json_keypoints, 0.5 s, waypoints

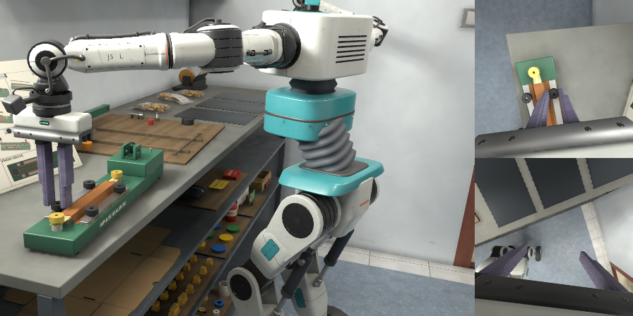R 360 -399 198, 0 0 -100, -13 -99 0, 128. L 106 783 63, 0 0 -100, 90 44 0, 24. Base. Camera -666 1231 428, 59 -75 -30, -77 -63 5
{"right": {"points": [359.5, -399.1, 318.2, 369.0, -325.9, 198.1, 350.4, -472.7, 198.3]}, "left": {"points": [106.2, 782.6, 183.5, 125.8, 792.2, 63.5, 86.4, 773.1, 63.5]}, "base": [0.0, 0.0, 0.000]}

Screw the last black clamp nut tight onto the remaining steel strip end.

{"right": {"points": [359.8, -399.4, 318.0, 369.3, -326.2, 197.9, 350.6, -473.0, 198.1]}, "left": {"points": [107.1, 783.1, 184.4, 115.1, 777.0, 64.4, 98.8, 789.1, 64.5]}}
